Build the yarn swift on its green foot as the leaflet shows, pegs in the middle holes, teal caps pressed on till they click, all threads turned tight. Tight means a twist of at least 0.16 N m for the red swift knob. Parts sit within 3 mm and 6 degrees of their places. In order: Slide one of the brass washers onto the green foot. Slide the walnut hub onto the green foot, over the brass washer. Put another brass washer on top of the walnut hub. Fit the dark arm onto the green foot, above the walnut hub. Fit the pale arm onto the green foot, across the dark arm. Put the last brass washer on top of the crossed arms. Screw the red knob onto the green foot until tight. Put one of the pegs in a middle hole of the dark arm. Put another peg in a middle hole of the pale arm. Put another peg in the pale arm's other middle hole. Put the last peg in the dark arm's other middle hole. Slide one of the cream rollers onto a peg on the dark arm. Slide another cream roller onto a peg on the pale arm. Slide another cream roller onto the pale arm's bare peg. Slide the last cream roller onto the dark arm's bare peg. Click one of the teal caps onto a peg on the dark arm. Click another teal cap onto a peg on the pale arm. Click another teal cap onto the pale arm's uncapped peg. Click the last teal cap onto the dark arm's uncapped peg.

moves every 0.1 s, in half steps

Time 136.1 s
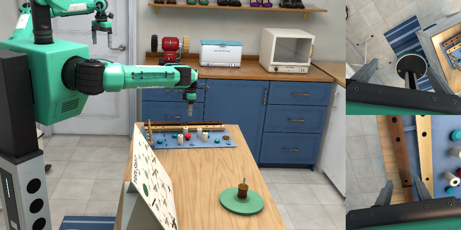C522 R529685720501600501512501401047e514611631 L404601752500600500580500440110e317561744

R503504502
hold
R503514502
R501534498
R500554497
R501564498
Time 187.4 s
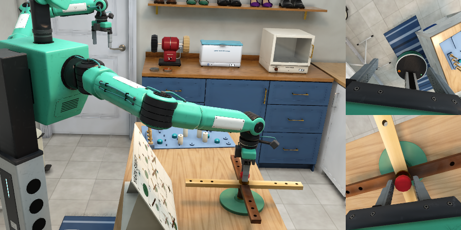C522 R573678542501600501498501400044e496602503 L404601752500600500580500440110e317561744

R504506501500436500500e480508483
hold
hold
R503506502500500500460
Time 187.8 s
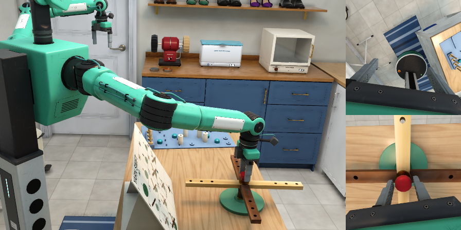C522 R573678542501600501517501401044e496603502 L404601752500600500580500440110e317561744

R503506502500500500460
R503506500499500502460
hold
R503506502502508501500
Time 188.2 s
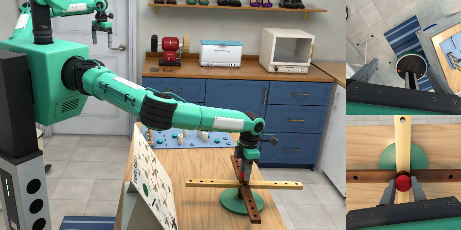C522 R573678542501600501517501401034e496603502 L404601752500600500580500440110e317561744

R503506502500544500500
R503506502500584500500
R503506502502604501500e482502484
R504506501500608500500
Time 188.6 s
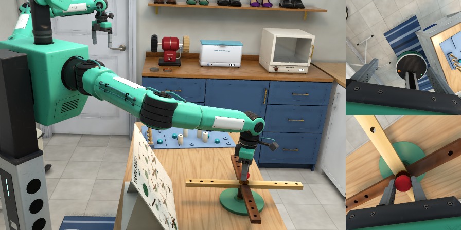C522 R573678543501600501458501409034e496603503 L404601752500600500580500440110e317562744

R504506501500608500500e480504483
R503506500500608500500
R503506500500610500500e479504482 Le472502497
R503506500500610500500
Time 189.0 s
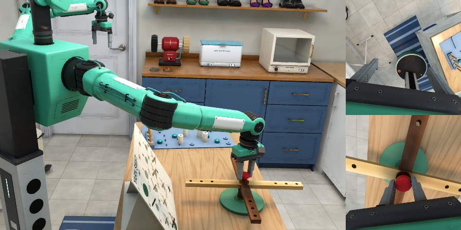C522 R573678543501600501405501467034e496603503 L404601752500600500580500440110e317562744

R503506500500608500500
R503506500500608500500e476504482
R502506501500608500500
R502506501500608500500
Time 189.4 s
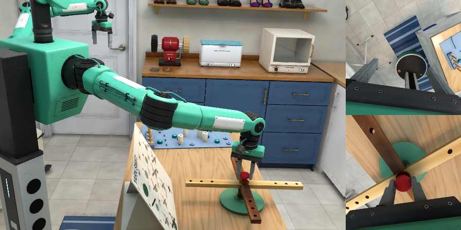C522 R573678543500600501411500545034e496603503 L404601752500600500580500440110e317561745

R502506501500610500500e477504480
R502506501500610500500
R502506501500608500500
R502506501500608500500e480500483
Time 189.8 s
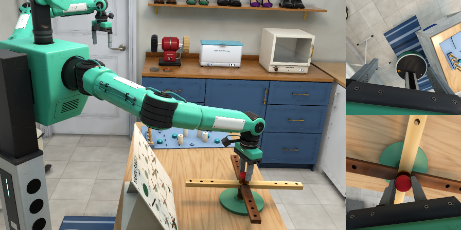C522 R573678543501600501470499595034e496602503 L404601752500600500580500440110e317562744

R502506501500608500500
R502506501500610500500e480504483
R502506501499608502500
R502506501499610502500e478504483
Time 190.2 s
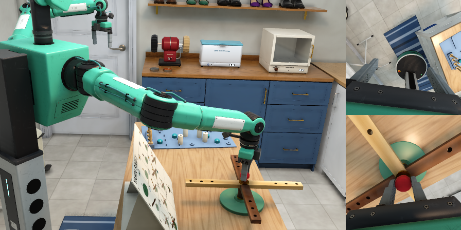C522 R573678542501600501548499588034e496603502 L404601752500600500580500440110e317562744

R502506501500608500500
R502506501499608502500
R502506501499608502500e482502484
R502506501500608500500
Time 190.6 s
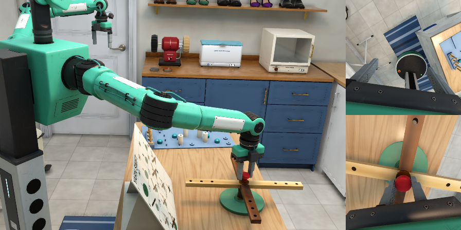C522 R573678542501600501596499527034e496603502 L404601752500600500580500440110e317561744

R502506501500608500500e482506484
R502506501500608500500
R503506502502610501500
R503506502502602501500e482502484
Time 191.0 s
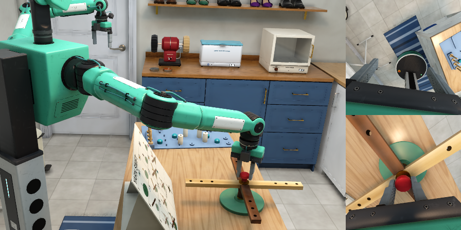C522 R573678542501600501587500450034e496602503 L404601752500600500580500440110e317561744

R503506502500564500500
R503506502500524500500
hold
hold
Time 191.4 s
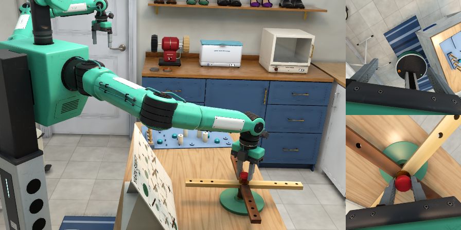C522 R573678542501600501575500434034e496603502 L404601752500600500580500440110e317562744

R503506502502500501510
hold
R504504501500498500500
hold
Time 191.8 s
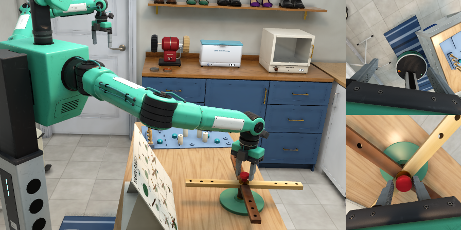C522 R573678543501600501576500435044e496603503 L404601752500600500580500440110e317562744

R503506500500492500500
R503506500500456500500
R504506501499416502500e478504483
R504506501499396502500
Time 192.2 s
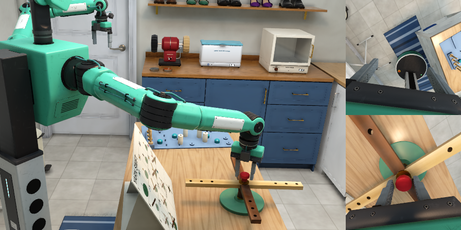C522 R573678543501600501596500471044e496603502 L404601752500600500580500440110e317562744

R504506501502392501500
R503508500502392501500e480502483
R504506501500392500500e480504483
R504506501500392500500
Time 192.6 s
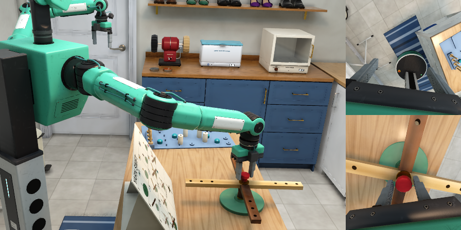C522 R573678542501600501588499548044e496603502 L404601752500600500580500440110e317562744

R504504501500392500500e482502484
R504506501500392500500
R503506502500392500500e480502483
R502506501499392502500
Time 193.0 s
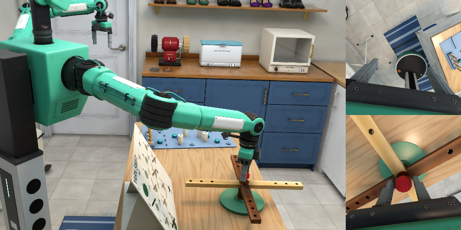C522 R573678543501600501527499596044e496603502 L404601752500600500580500440110e317562744

R504506501499390502500e476504482
R504506501502390501500
R504506501502392501500
R503506500500392500500e477504480
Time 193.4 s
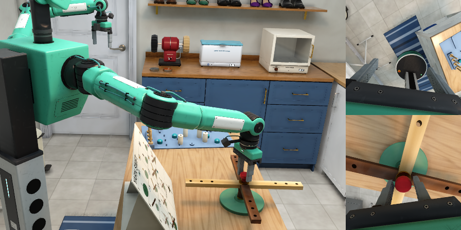C522 R573678543501600501449500586044e496602503 L404601752500600500580500440110e317561745

R504504501500394500500
R504506501500392500500
R504506501499392502500e478502483
R504506501500392503500
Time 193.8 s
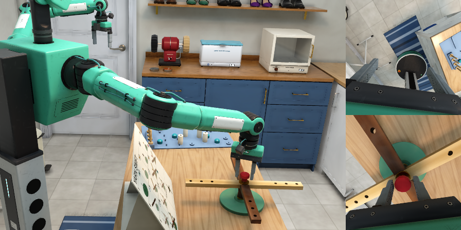C522 R573678543501600501403501524044e496603502 L404601752500600500580500440110e317561744

R504506501502390501500
R503508500500392500500e477504480
R503506502500392500500e479508482
R504504501500392503500
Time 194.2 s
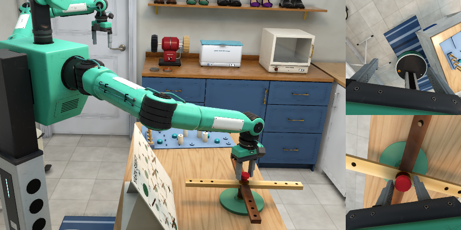C522 R573678543501600501415502447044e496603502 L404601752500600500580500440110e317562744

R504504501500392503500
R504506501500392500500e482500484
R503506502500392500500
R503506500500392500500e480504483
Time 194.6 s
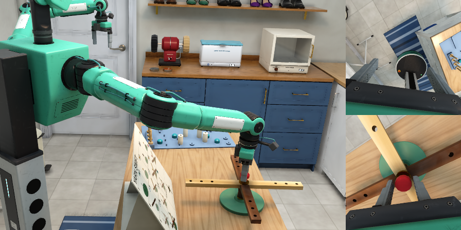C522 R573678543501600501479501402044e496602502 L404601752500600500580500440110e317562744

R503506500499400502500
R504506501499436502500
R504506501502476501500
R504506501502496501500
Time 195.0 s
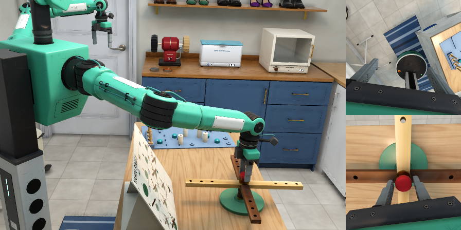C522 R573678542501600501518501402044e496602503 L404601752500600500580500440110e317562744

R504506501500500500460
R503506502500500500460
R503506502500500500462
hold
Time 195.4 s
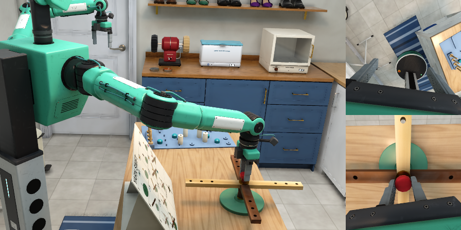C522 R573678542501600501518501402034e496602502 L404601752500600500580500440110e317562744

R503506502500508500500
R503506502500544500500e480506483
R503506502502584501500
R502506501502606501500e480504483
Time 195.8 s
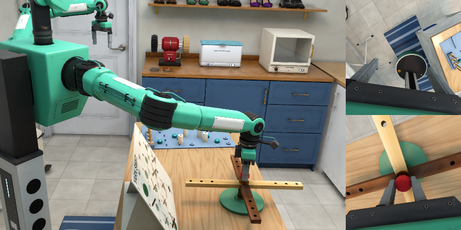C522 R573678543501600501477501403034e496603502 L404601752500600500580500440110e317562744

R503506500500610500500
R503506500500610500500e480502483
R503506500502608501500
R503506502502606501500e478506483
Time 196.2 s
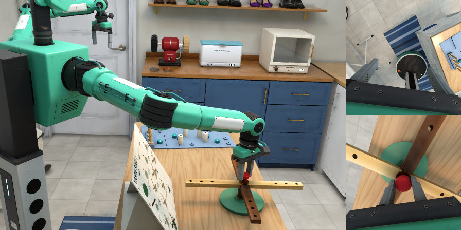C522 R573678543501600501414501449034e496603502 L404601752500600500580500440110e317562744

R502506501500608500500
R502506501500608500500
R503506500500610500500e479504482
R503506500500608500500
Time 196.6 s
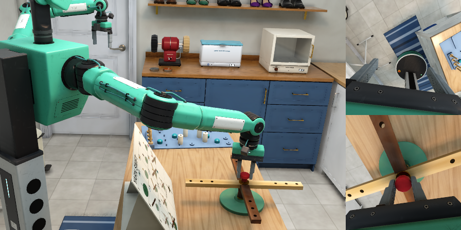C522 R573678543501600501404500526034e496603503 L404601752500600500580500440110e317561744

R502506501500608500500
R502506501500608500500e480500483
R502506501500610500500
R502506501500608500500e480502483
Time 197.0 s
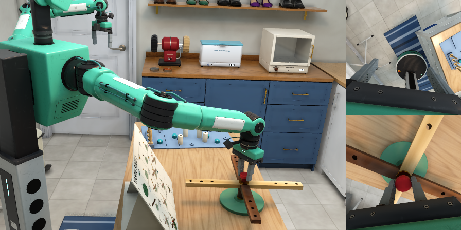C522 R573678543501600501452499588034e496603503 L404601752500600500580500440110e317562744

R502506501500608500500
R502506501500608500500e480502483
R502506501500608500500
R502506501500610500500e479504482 Le474502498
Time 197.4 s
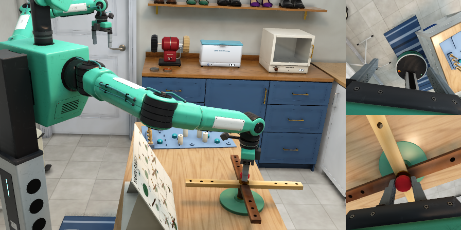C522 R573678542501600501529499596034e496603502 L404601752500600500580500440110e317562744

R502506501499608502500
R502506501499608502500e478502483
R502506501500608500500
R502506501500610500500
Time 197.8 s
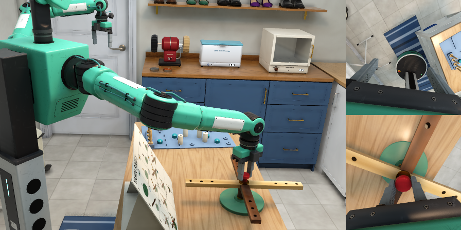C522 R573679542501600501589499546034e496603502 L404601752500600500580500440110e317561745

R502506501499610502500e482502484
R502506501502608501500 Le473498492
R502506501500606500500e480504483
R502506501500610500500
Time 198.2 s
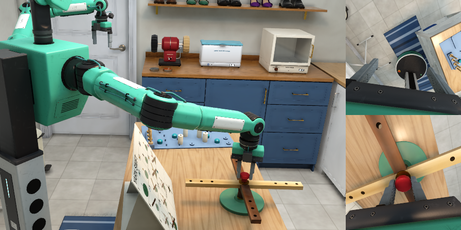C522 R573679542501600501595500469034e496603503 L404601752500600500580500440110e317561744

R503506502502604501500e482502484
R503506502500564500500
R503506502500524500500
hold
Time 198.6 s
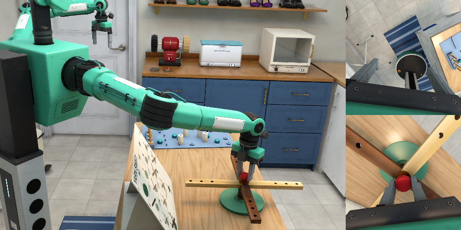C522 R573679542501600501575500434034e496603503 L404601752500600500580500440110e317561744

hold
R503506502500498500510
hold
hold
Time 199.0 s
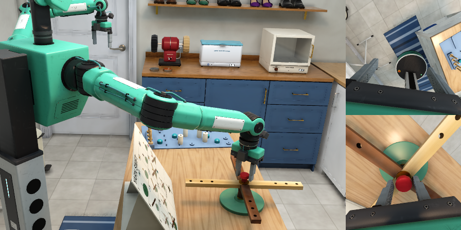C522 R573679543501600501576500435044e496603503 L404601752500600500580500440110e317561744

hold
R503506500502492501500
R503506500502456501500
R506506499500416500500e482502484
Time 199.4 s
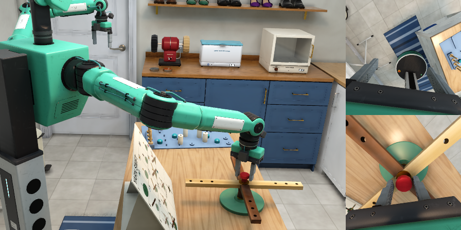C522 R573679543501600501588500453044e496602502 L404601752500600500580500440110e317561744

R504506501499394502500
R504506501499392502500e478504483
R504504501500392500500
R504506501502392501500
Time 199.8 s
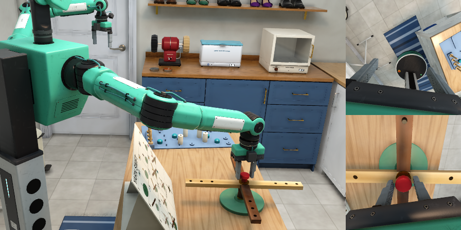C522 R573678543501600501596499530044e496603503 L404601752500600500580500440110e317561744

R503506500499390502500e480502483
R504506501500390500500
R504506501500392500500e479502482
R503506500500392500500
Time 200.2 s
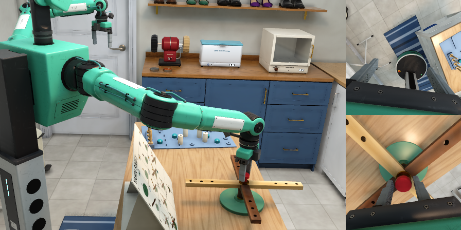C522 R573679543501600500545499589044e496603503 L404601752500600500580500440110e317562744

R503506500502392501500e479504482 Le471502498
R504506501500392503500
R505506504500392500500
R503506502500390500500e480502483
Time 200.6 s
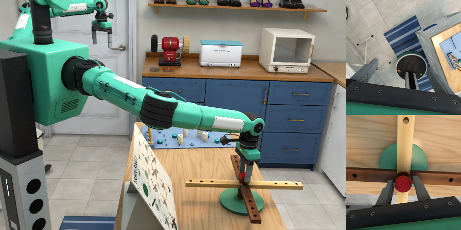C522 R573679543501600501468500595044e496602503 L404601752500600500580500440110e317562744

R503504500500390500500
R504504501500390500500e480504483
R504506501500394503500
R504506501500394503500e478504483
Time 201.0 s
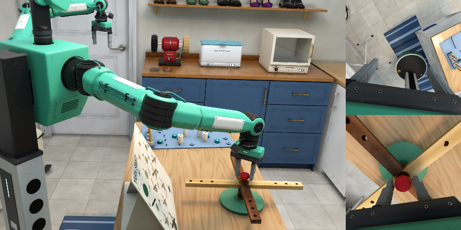C522 R573679543501600501410500543044e496603503 L404601752500600500580500440110e317562744

R504506501500390500500
R504506501500390500500
R503506500499390502500e482502484
R504506501502392501500
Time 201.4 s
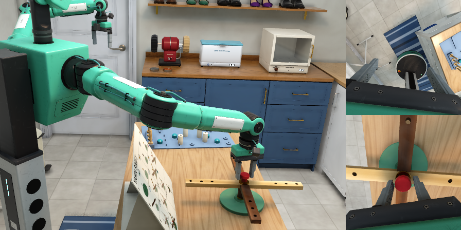C522 R573678543501600501407501464044e496602503 L404601752500600500580500440110e317561744

R504506501502390501500e480504483
R503506500499392502500
R502506501499392502500e482502484
R503506502502392501500
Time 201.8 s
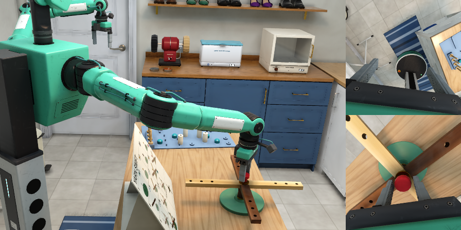C522 R573679543501600501460501408044e496603502 L404601752500600500580500440110e317562744

R504504501502390501500e480504483
R504506501500398500500
R504506501500436500500
R504506501499476502500
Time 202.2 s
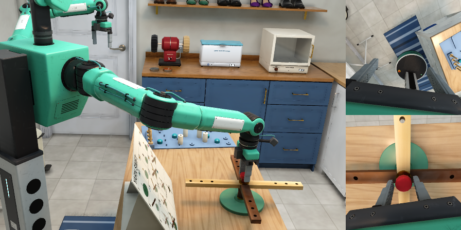C522 R573678543501600501518501402044e496603502 L404601752500600500580500440110e317562744

hold
R504506501500500500460
R503506500500502500460
R503506500500502500462
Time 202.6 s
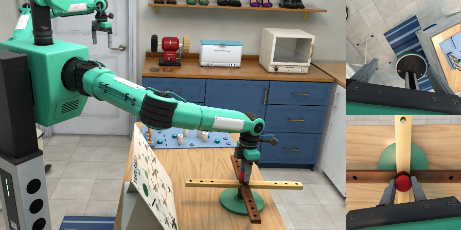C522 R573679542501600501518501402034e496603503 L404601752500600500580500440110e317562744

hold
R503506502502508501500
R503506502502544501500e478506483
R503506502500584500500
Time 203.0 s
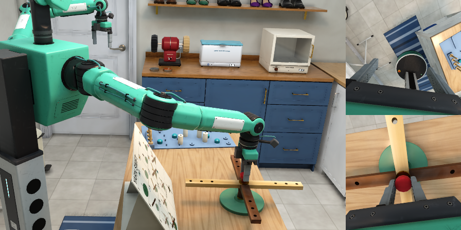C522 R573679543501600501496501400034e496603502 L404601752500600500580500440110e317562744

R503506502502604501500
R502506501502608501500e479504482
R502506501500608500500
R502506501500608500500e479504482
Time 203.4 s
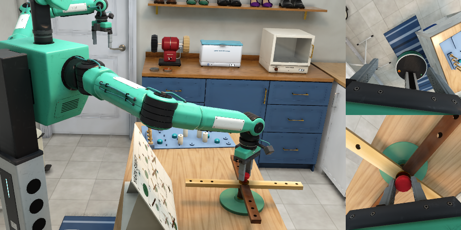C522 R573679543501600501426501433034e496603503 L404601752500600500580500440110e317562744

R502506501500608500500
R502506501500610500500e480502483
R502506501501608498500
R502506501501608498500e479502482
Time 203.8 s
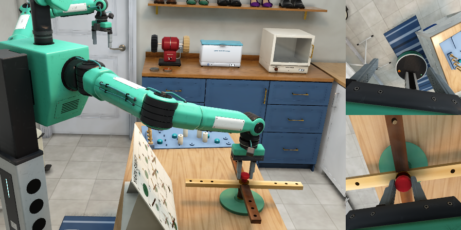C522 R573679543501600501400500506034e496603503 L404601752500600500580500440110e317562744

R502506501501608498500
R502506501501608498500e479502482
R502506501500608500500
R502506501500608500500e480502483
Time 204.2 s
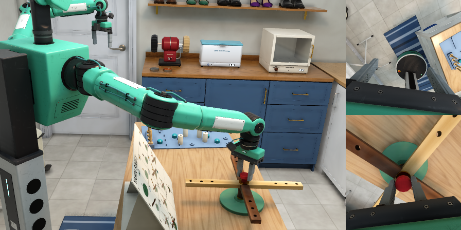C522 R573679543501600501435499576034e496602503 L404601752500600500580500440110e317562744

R502506501500610500500
R502506501498610499500e480504483
R502506501500608500500
R502506501500608500500e482502484
